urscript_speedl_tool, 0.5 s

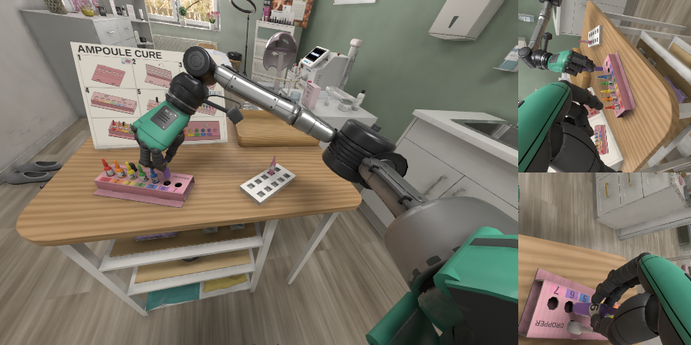R -189 276 331, -30 93 23, -45 8 -89, 9, tips 14 34 124, 24 57 126, 7 57 125, -10 43 56, -22 42 51. L -484 191 133, -11 78 62, -98 0 -18, 61, tips 15 5 124, 15 -99 126, 6 -44 74, -10 -40 66, -21 -39 60. Base. Head -30 28. Camera 1199, 8 65 76, 99 -12 0

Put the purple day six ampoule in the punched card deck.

speedl(in_tool([0.000, 0.008, 0.018, -0.02, -0.01, -0.01]), a=5) # right
rq_move(255) # right
set_thumb([0.000, 0.000, 0.000]) # right
set_index([0.000, 0.000, 0.000]) # right
set_middle([-0.001, -0.002, 0.000]) # right
set_ring([0.001, 0.003, -0.001]) # right
set_little([0.000, 0.000, 0.000]) # right
speedl(in_tool([0.000, 0.000, 0.000, 0.00, 0.00, 0.00]), a=5) # left
rq_move(92) # left
set_thumb([0.000, 0.000, 0.000]) # left
set_index([0.000, 0.000, 0.000]) # left
set_middle([0.000, 0.000, 0.000]) # left
set_ring([0.000, 0.000, 0.000]) # left
set_little([0.000, 0.000, 0.000]) # left
set_base([0.000, 0.000, 0.000])
set_head([0.00, 0.00])
